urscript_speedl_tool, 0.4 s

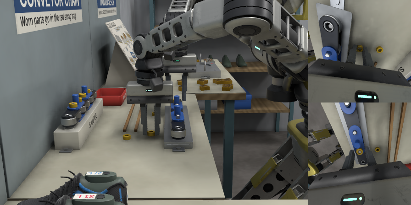R 58 259 1080, 0 100 0, -100 0 4, 32. L -15 304 918, 0 100 0, -100 0 4, 19. Base. Camera 326, -1 25 97, 100 3 0

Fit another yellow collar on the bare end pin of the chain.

speedl(in_tool([-0.063, 0.018, -0.041, 0.00, 0.00, 0.00]), a=5) # right
rq_move(181) # right
speedl(in_tool([0.087, -0.042, -0.082, 0.00, 0.00, 0.00]), a=5) # left
rq_move(255) # left
set_base([0.000, 0.000, 0.000])
